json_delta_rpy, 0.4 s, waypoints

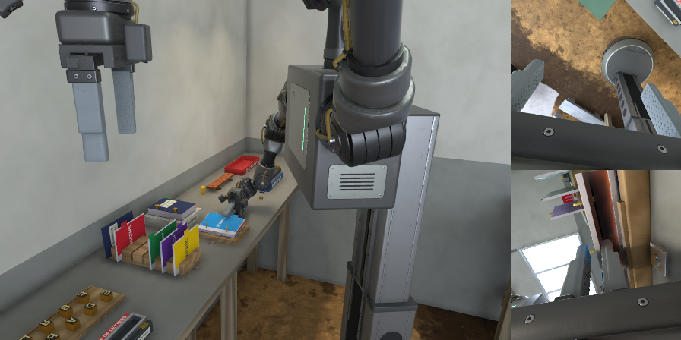R 299 -448 50, 42 89 -20, -8 -18 -98, 14. L 426 444 573, 0 0 -100, 0 -100 0, 110. Base. Camera 307 857 668, -8 -95 -31, -100 8 2

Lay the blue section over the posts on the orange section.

{"right": {"position": {"x": -5.3, "y": -9.7, "z": -0.2}, "rotation": {"roll": 0.1, "pitch": 0.0, "yaw": 0.0}, "grip": 0.17}, "left": {"position": {"x": 0.0, "y": 0.0, "z": -0.1}}}
